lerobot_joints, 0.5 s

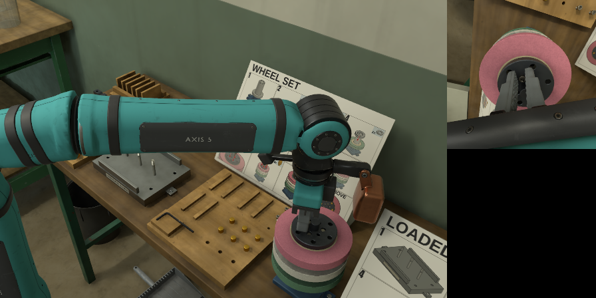R joints 58 -1 96 0 85 20, 370 -495 1009, 0 0 -100, 98 21 0, 13. Base. Camera -211 -608 1644, 70 34 -62, 44 -90 0
{"j1.pos": 58.1, "j2.pos": -1.4, "j3.pos": 96.1, "j4.pos": 0.2, "j5.pos": 85.1, "j6.pos": 20.1, "grip.pos": 12, "forward.pos": 0.0, "left.pos": 0.0, "turn_left.pos": 0.0}

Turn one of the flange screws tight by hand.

{"j1.pos": 58.3, "j2.pos": -1.4, "j3.pos": 96.1, "j4.pos": 0.1, "j5.pos": 85.2, "j6.pos": -14.4, "grip.pos": 0, "forward.pos": 0.1, "left.pos": 0.2, "turn_left.pos": 0.0}
